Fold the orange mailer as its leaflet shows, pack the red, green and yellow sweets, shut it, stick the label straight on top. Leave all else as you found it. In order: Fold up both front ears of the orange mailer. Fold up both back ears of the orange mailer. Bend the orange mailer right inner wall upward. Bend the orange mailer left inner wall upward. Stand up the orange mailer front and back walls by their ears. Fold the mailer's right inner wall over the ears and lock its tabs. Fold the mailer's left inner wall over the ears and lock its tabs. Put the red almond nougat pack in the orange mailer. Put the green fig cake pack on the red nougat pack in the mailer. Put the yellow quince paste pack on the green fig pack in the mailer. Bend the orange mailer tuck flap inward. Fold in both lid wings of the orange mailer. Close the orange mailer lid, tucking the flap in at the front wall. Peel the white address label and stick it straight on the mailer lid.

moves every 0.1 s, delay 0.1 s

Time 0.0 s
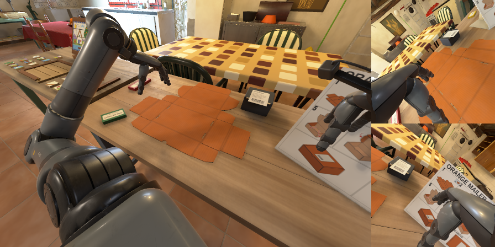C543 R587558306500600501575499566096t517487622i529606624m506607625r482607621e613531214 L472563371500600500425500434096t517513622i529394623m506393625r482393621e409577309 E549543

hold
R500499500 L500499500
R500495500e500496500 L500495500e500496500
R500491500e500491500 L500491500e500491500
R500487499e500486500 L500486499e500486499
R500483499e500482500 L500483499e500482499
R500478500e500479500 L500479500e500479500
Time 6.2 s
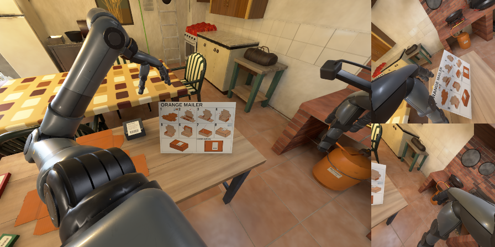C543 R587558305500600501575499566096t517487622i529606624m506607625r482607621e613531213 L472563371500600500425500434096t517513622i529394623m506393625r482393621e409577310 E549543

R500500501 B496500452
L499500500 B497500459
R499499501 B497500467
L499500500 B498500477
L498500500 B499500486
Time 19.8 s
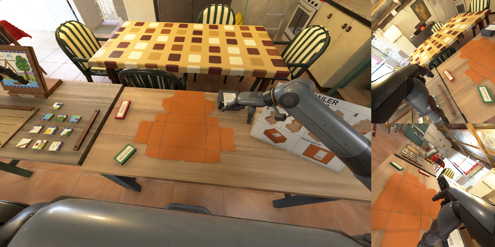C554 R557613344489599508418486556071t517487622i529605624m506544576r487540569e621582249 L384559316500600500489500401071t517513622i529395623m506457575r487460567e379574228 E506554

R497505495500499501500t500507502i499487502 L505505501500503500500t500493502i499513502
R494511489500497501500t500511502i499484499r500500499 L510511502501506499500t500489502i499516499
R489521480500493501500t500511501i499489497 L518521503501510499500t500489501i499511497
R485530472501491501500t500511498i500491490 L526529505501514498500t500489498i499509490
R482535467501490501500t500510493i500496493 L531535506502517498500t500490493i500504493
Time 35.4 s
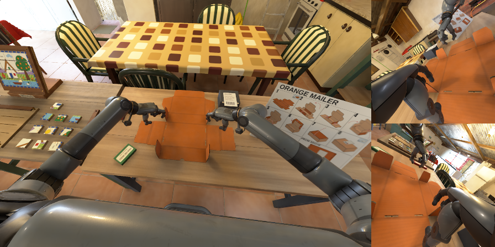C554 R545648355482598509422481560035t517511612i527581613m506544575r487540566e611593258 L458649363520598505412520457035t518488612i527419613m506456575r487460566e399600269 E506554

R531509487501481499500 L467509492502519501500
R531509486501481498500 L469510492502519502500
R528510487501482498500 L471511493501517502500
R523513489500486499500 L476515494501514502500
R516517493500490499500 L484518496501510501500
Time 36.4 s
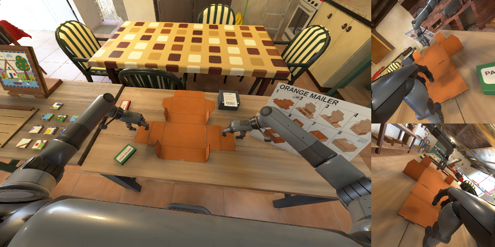C554 R564662346483598503404483523035t517511612i527581613m506544575r487540566e611593259 L438663358518598501402518496035t518488612i527419613m506456575r487460566e401598275 E506554

hold
L500500500
hold
R501501500 L500501500
R501503500 L500503501
R501505500 L500505501
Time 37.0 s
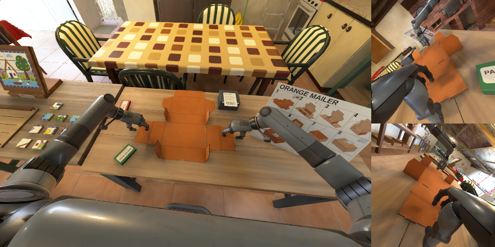C554 R564663346483599504404483523035t517511612i527581613m506544575r487540566e611593259 L438664358518598501402518496035t518488612i527419613m506456575r487460566e401598276 E506554

R502505500 L499505501
R502504500501501500500 L499503501
R500503500 L500502500t499501500
R498502500500500500500 L502502500
R495502501 L505501500
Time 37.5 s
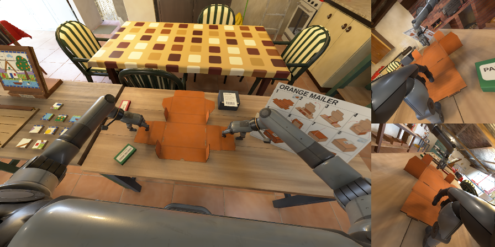C554 R565664347483599505404483523034t517512612i527581613m506544575r487540566e610594259 L438665359517598501402517496034t518488611i527419613m506456575r487460566e402598277 E506554

R492502501 L508501500t499501501
R490501501 L510501499
R491500501 L509501499
R493500501 L506501499
L505501499
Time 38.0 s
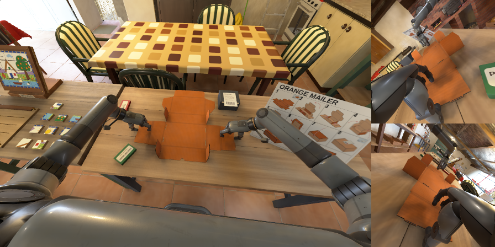C554 R562664347484599504404483523036t517510612i527581613m506544575r487540566e610594260 L441665359517599501402517496037t516491612i527419613m506456575r487460566e402599276 E506554

R495502500t500502499
Rt500503499 Lt501497500
Lt501496499
Rt500504499
R496500500 L504501500t501495499
R496498500t501504499 L504499499t502495499
R495493501 L504493499499500499500t502495498
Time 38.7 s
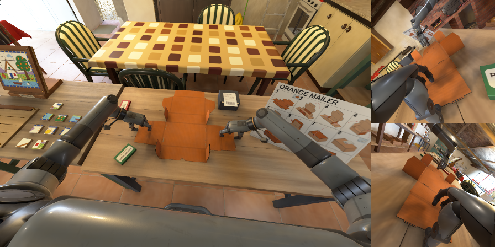C554 R562664347484599504404484523036t517510612i527581613m506544575r487540566e610594260 L441664358517599501401517496037t516491613i527419613m506456575r487460566e402599276 E506554

R494485501500499502500t501505498 L506486499t502494498
R490479501 L509479499
R485476501t501506498 L514476498
R481476501 L518477498t501493497
R479480501t501507497 L521481498
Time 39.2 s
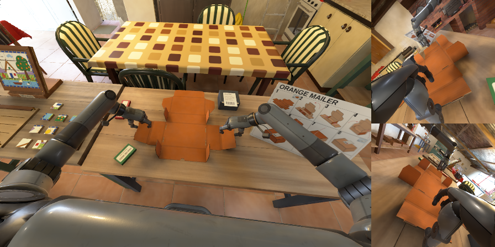C554 R559655347484599504404483523037t517509612i527581613m506544575r487540566e612592260 L443655358516599501401516496037t517491613i527419613m506456575r487460566e399597275 E506554

R483487501 L518487498t501493497
R495496500 L512492499
R507506499 L511495499t501497500
R518515498t500499501 L519496497500499500500t500502502
R519521497t500496502 L531498495500498502500t500504502
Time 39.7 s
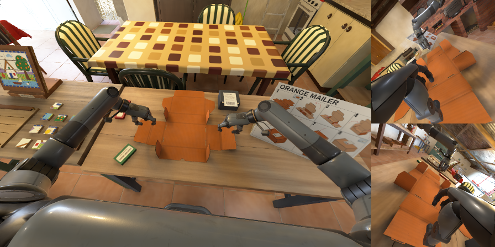C554 R559652347483598504404482523030t518516610i527581613m506544575r487540566e613591259 L453648357517599500401517495030t518484610i527419613m506456575r487460566e399597274 E506554

R513526498 L543502493500497504500t499504502r500500501
R506523500t500497501 L550505493499497505500
R502515500 L552507493499496505500
R500507500 L550510493500496505500t500501500
L545515493500496504500
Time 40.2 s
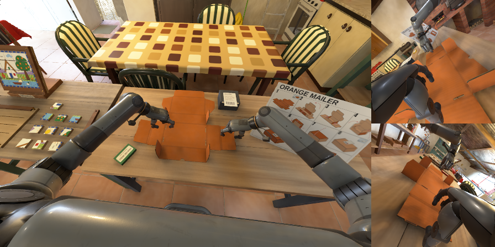C554 R562662346482598504404482523034t518512611i527581613m506544575r487540566e610594259 L478652353507600499401507489034t517488612i527419613m506456575r487460567e406602277 E506554

R500500500 L536520494500497503500
R500500500 L523527496
L512528498501500501500
L504524499
L500516500
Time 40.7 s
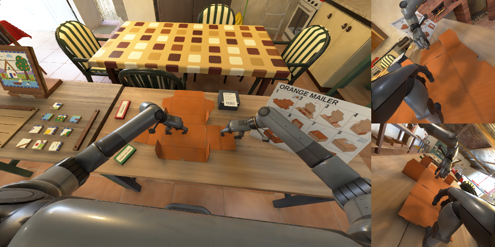C554 R562662347483598504404482523035t518511611i527581613m506544575r487540566e610594259 L489664351503600500401503486035t517489612i527419613m506456575r487460567e413606278 E506554

L499509499
L500507499
R500501501499500500500t499500501
hold
hold
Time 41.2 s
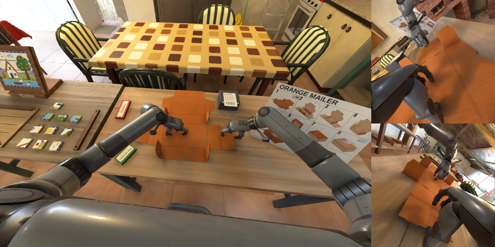C554 R562662347483598503404482523035t517511612i527581613m506544575r487540566e610594260 L489666352503600500401503486034t518488611i527419613m506456575r487460567e415607279 E506554

Rt500501500 Lt499501502
hold
R501501502
Lt499501503
hold
L499507499
hold
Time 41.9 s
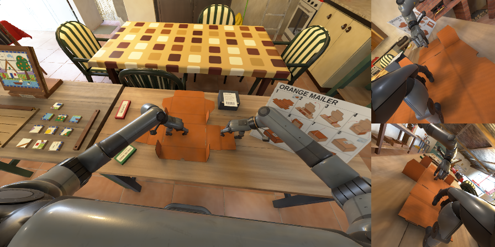C554 R563662347483598503404482523034t517512612i527581613m506544575r487540566e610594260 L489666352503600500401503486035t517489611i527419613m506456575r487460567e415607279 E506554

hold
R502501502
R505501502
R506503503501500500500
R506504503
R503504502
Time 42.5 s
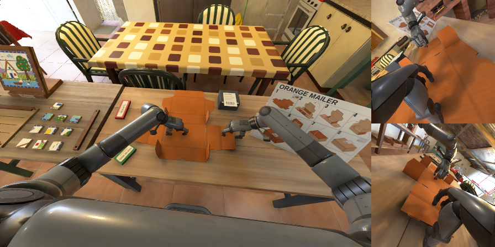C554 R565663348483598504404482523034t517512612i527581613m506544575r487540566e610594260 L489666352503600500401503486035t517489612i527419613m506456575r487460567e415607279 E506554

hold
hold
hold
R499501501 Lt499500503
R496501501
R493501501499500499500
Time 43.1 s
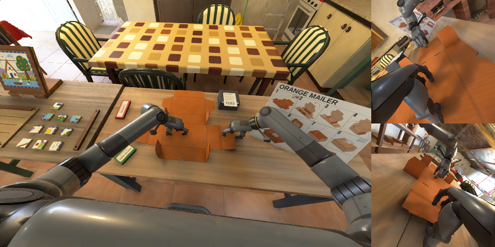C554 R564664348483598504404482523034t517512612i527581613m506544575r487540566e609595260 L489666352502600500401503486035t517489612i527419613m506456575r487460567e415607279 E506554

R491500502
R490497502e502497502
R489493502
R486485502
R481478503
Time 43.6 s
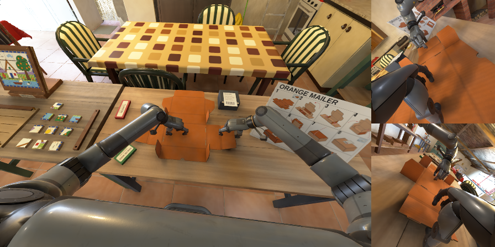C554 R558660348483599504404483523035t517511612i527581613m506544575r487540566e610593261 L489665352502600500401502486035t517489612i527419613m506456575r487460567e415607279 E506554

R478472504
R475467504 Lt500500502
R471467504t501501499
R467470504 Lt500500501
R462475505
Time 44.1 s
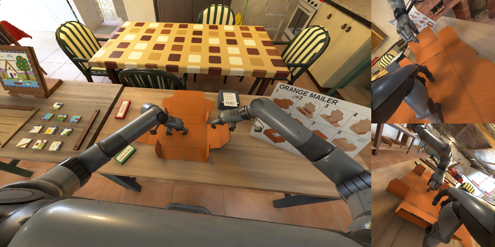C554 R544643349484599504404483523035t517511612i527581613m506544575r487540566e611590264 L489665352502600500401502486035t517489612i527419613m506456575r487460567e415607279 E506554

R460481505
R459487505
R461491505 Lt499499502
R473490504
R486486503
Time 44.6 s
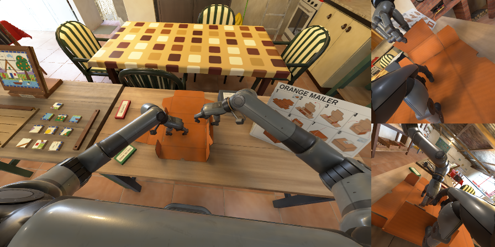C554 R525635351484599504404483523034t518512611i527581613m506544575r487540566e605591272 L489666352503600500401503486035t517488612i527419613m506456575r487460567e415607279 E506554

R500480501
R508478500t499500500e509488500 L499507499t499500502
R505488501500501499500 L499504499
R496504501499502497500t499500501 L498500500
R486521500498504495500 L496490500
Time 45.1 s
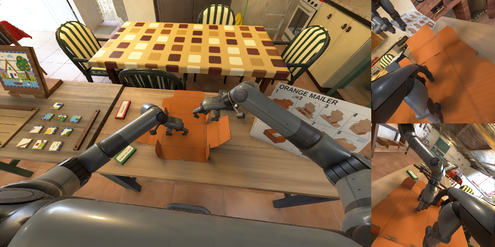C554 R524628351485599503404485524034t517512612i527581613m506544575r487540566e606588273 L489665352503600500401503486034t517488613i527419613m506456575r487460567e414607279 E506554

R479534500498505493500 L493478501
R477542499498505493500 L484473502500500498500t500500499
R480546498499505494500t501500500 L472476504500501497500
R487548498500503496500 L459484505500502497500
R493549499500502498500 L450490507500503496500t501500499
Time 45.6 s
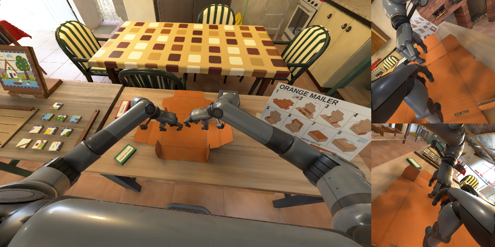C554 R515650350496600501405496532034t517512612i527581613m506544575r487540566e596595276 L477654353506600500401506488034t517488612i527419613m506456575r487460567e406602276 E506554

R497543500 L445494508500503496500
R499534500 L444496508500503496500
R500523499 L445500507500503496500
R501514499 L447505507500503496500
R501510499t499500500 L455514505500503497500
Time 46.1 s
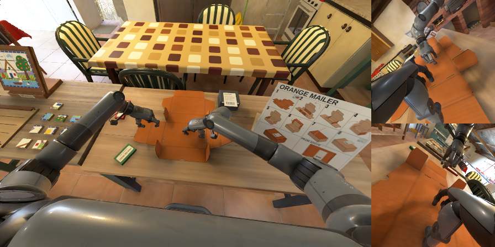C554 R514665351497600501406497533034t518512611i527581613m506544575r487540566e592600276 L448653357515599501401515494034t517488612i527419613m506456575r487460567e398597274 E506554

L466523505500502498500
L481526504
Rt499499502 L492523503
L498515502500500500500
Rt499499503 L500507501
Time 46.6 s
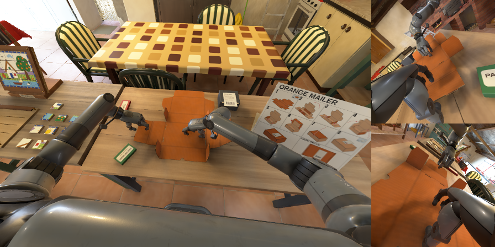C554 R514665351498600501406497533034t518512610i527581613m506544575r487540566e591600276 L438663358518598500402518495034t517488612i527419613m506456575r487460567e401598276 E506554

Ri500500501
Rt498499503
Ri500500501
Rt498499503
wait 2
Rt498499503i500501500 L500502502
L500502503
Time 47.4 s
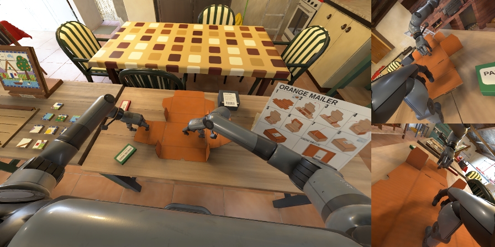C554 R514665351498600501406498534034t518511611i527580613m506544575r487540566e591600276 L438664358518598501402518495034t517488612i527419613m506456575r487460567e401598276 E506554

hold
Ri500501500
R501510499
Rt498500503
L502501502
L505501502
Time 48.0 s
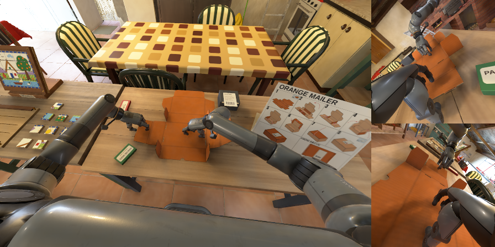C554 R514665351498600501406498534035t517511612i527581613m506544575r487540566e591600276 L438664359518598501402518495034t517488612i527419613m506456575r487460567e401598277 E506554

L510500501
Rt498500503 L515497501
L519489500
L521479500
L522471500
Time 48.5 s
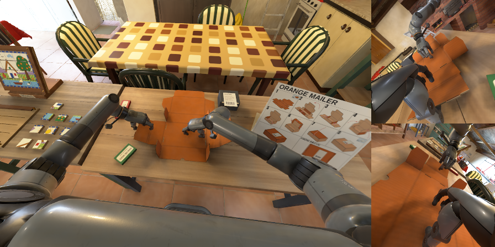C554 R514665351498600501406498534035t517511612i527582613m506544575r487540566e591600276 L446660358517598501402517495034t517488612i527419613m506456575r487460567e402599276 E506554

L525466500
Rt498501503 L529466499
L532469499t499500500
L536474498
Rt498501502 L540480498
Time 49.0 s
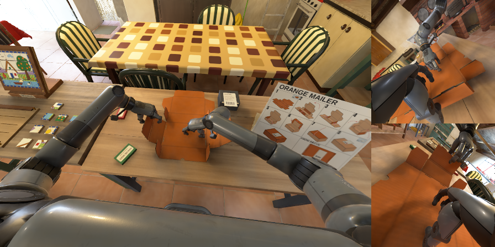C554 R514665351499600501406498534035t517511612i527582613m506544575r487540566e591600276 L463641357517599501402517495035t517489612i527419613m506456575r487460567e400597276 E506554

L540486498
L539491499t501500500e509502511
L531491499
L516486501
L502481501
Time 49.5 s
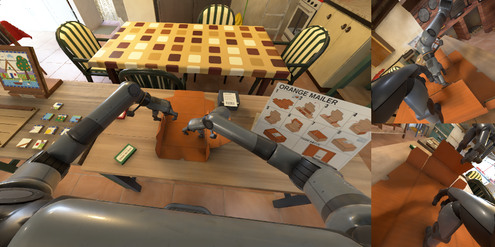C554 R514665351498600501406498534035t517512612i527582613m506544575r487540566e591600276 L479633355517599501402517495035t517489612i527419613m506456575r487460567e403597281 E506554

L493478503
R501508500 L491482503
R502503500 L495490503t500499499
R503493500t499501502 L498497503t500499500
R505480500500499502500
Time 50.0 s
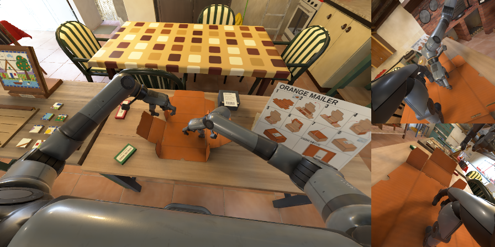C554 R515664350498600500406498533034t516512613i527582613m506544575r487540566e592599275 L477625355517598501402517495035t517489612i527419613m506456575r487460567e401594281 E506554

R509466500501497502500t500500499
R515459499501494502500t501499499
R520459498500492502500t501499499
R523462498500490502500t501499499
R520470499500491502500
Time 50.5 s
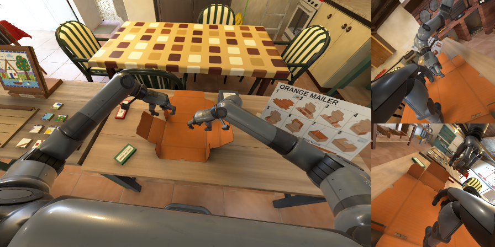C554 R523644350495600502403494522034t517512612i527582613m506544575r487540566e602591274 L477625355517598501402517495034t517488612i527419613m506456575r487460567e401594281 E506554

R513481500500494501500
R507490499499497500500
hold
R500499500500499500500
hold
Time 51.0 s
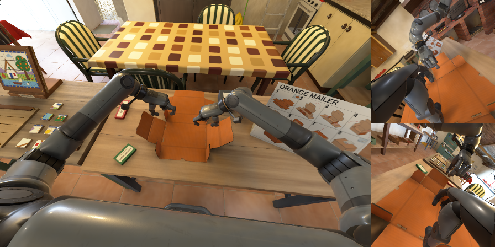C554 R527638349494600501402494516035t517511612i527582613m506544575r487540566e604588274 L477625355517598501402517495034t517488612i527419613m506456575r487460567e401594281 E506554

hold
hold
L500500499
R500500499 L500499498
hold
hold
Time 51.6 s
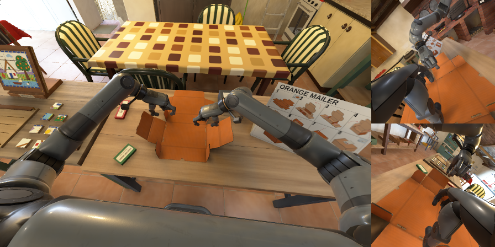C554 R527638349494600501402494516035t517511612i527582613m506544575r487540566e604589274 L477625355517599501402517495034t517488612i527419613m506456575r487460567e401594280 E506554

hold
Lt500501500i500499501
Lt500504505i500493507m500499511r500501504
Lt499513510i501484511m500488532r500499524
Lt500519509i502479508m500460545r499473549
Lt500519505i501484503m500441536r496445549
Lm500449516r495437527
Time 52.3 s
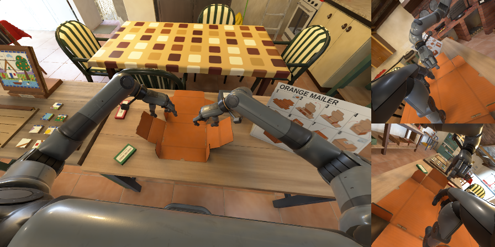C554 R527638349494600501402494516035t517511612i527582613m506544575r487540566e604589274 L477625355517599500402517495083t517508623i529395624m506421623r486437617e401594280 E506554

Lm500477502
Lt500502500m500490499r498481498
Lr499493498
Lr500497499
Lm500499500
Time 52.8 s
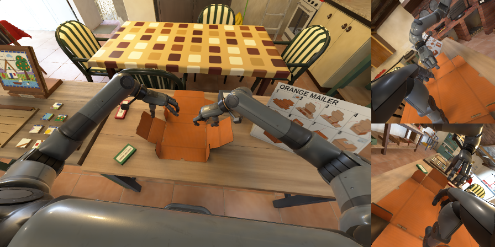C554 R527638349494600501402494516035t517511612i527582613m506544575r487540566e604589274 L477625355517599501402517495096t517513622i529396624m506393625r482393621e401594280 E506554

Rt500500501i500501501
Rt500496506i500506507m500501511r500499505
Rt500487510i501515510m500512531r500503526
Rt500481509i502520508m500542545r498529550
Rt500481504i501516503m500555537r496556548
Ri501508500m500545517r496556527
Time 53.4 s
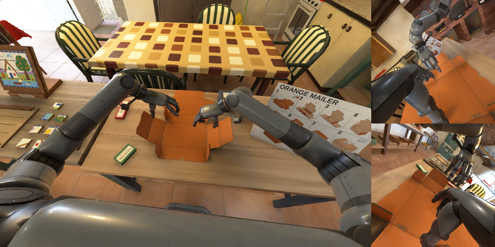C554 R527638349494600501402494516082t517492623i529604624m506579622r486565617e604589274 L477625355517599501402517495096t517513622i529396624m506393625r482393621e401594280 E506554

Rt500496499m500527502r497536505
Rt500498500m500513499r498519498
Rr499510498
Rm500502500
hold
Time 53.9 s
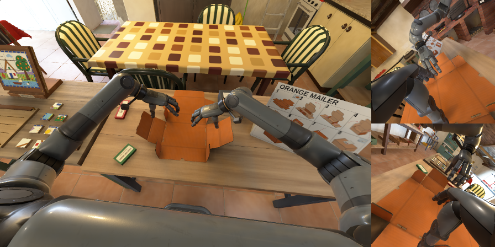C554 R527638349494600501402494516096t516487622i529606624m506607625r482606621e604589274 L477625355517599501402517495096t517513622i529396624m506393625r482393621e401594280 E506554

R501499496501500500500t500505502i499495501m500494500r500495500 L499501503499501501500t500495502i500505501m500506500r501506500
R503498490503500499500t500511502i499489501m500489500r501489500 L497503509498502502500t500489502i499511501m500511500r501511500
R507496480506499498500i499489501m500489500r501488500 L494506519497503503500t500489501i499510500m500512500r501512500
R511493469509498497500t500511500i499488500m500488500r501488500 L491510530496504505500t500489500i499507499m500512500r501512500
R511494462511498497500t500511500i499489500m500488500r501488500 L490513536495505506500t500489500i499507499m500512500r501512500
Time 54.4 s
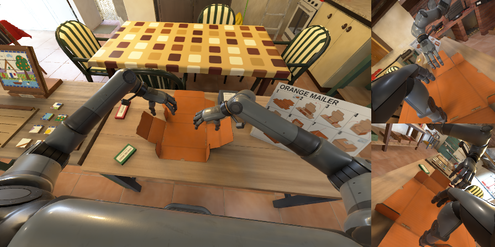C554 R530636341497599510401495514078t517499624i528593625m506594625r483593621e611587266 L474628363513599495401512499077t517501624i528408625m506406625r483407621e406592289 E506554

R508498459512498496500t500511500i499489500m500488500r501488500 L490515539495506507500t500487500i499510500m500512500r501512500
R503504463511498496500t500512500i499489500m500488500r501488500 L493519536495506507500t500487500i499511500m500512500r501512500
R496510471510498497500t500511500i499489500m500488500r501488500 L499523528495505507500t500488500i499511500m500512500r501512500
R493512481507498497500t500510500i499490500m500489500r501490500 L503522517496504506500t500490500i499511500m500511500r501510500
R494509490504498498500t500509500i499495500m500495500r500495500 L505516508497503504500t500492500i499505500m500505500r500505500
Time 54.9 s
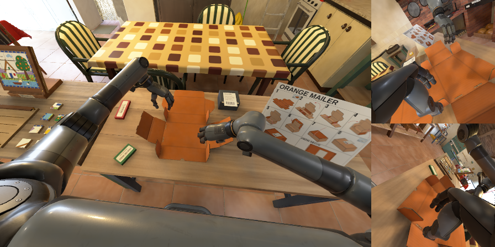C554 R530639325502596528401499511045t517514624i526576625m506577625r485576621e618587251 L471637378501599485400503508045t517484624i526422625m506423625r485424621e421585305 E506554

R496505496t500501500i500497500r500497500 L504509502t500498500i500505500m500504500r500503500
R498502499501500500500t501510498i499492498m500495499 L502504500500500501500t500498500
Rt500503500i500499500m500498500 Lt500498499i500504499
Rt500507499i500497499m500498499 Lt500499500i500501500
Rt500498501i500503501m500501501 Lt500499500
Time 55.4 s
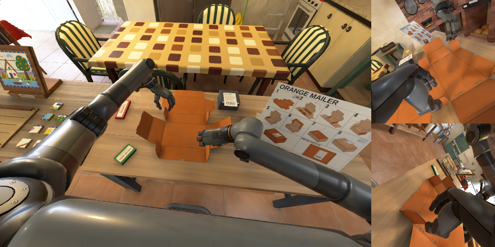C554 R529640324503595531400500510029t517524623i526569624m506571624r485571621e618589249 L473641379498598483400500510032t517478623i526430625m506429625r485428621e428584308 E506554

R501502500m500501500 L500502500i500499500
R501507499 L500507499
R502513499t500505500i500495500m500494500r500495500 L500513499500499500500t500495500i499506500m500505500r500505500
R502518499m500495500 L500518499i500505500
R501518499t500506500i499494500m500495500r500495500 L500518500i500505500m500505500r500505500
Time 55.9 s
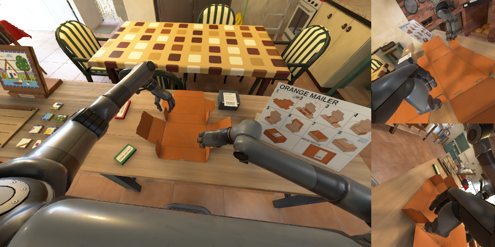C554 R530646323503595531400500509024t517526624i525567625m506567625r486568621e617590248 L473646378499598483400500509025t517475623i525433625m506433625r486432621e430585308 E506554

R500515500t500504500i499494500m500495500r500495500 L500514500t500496500i499506500m500505500r500505500
R500509500t500504500i499494500m500495500r500495500 L500508500m500505500r500505500
R500504500t500505500i499494500m500495500r500495500 Lt500496500i499506500m500505500r500505500
Rt500505500i499494500m500495500r500495500 Lt500496500i499506500m500505500r500505500
Rt500505500i499494500m500495500r500495500 L500500500t500496500i499506500m500505500r500505500
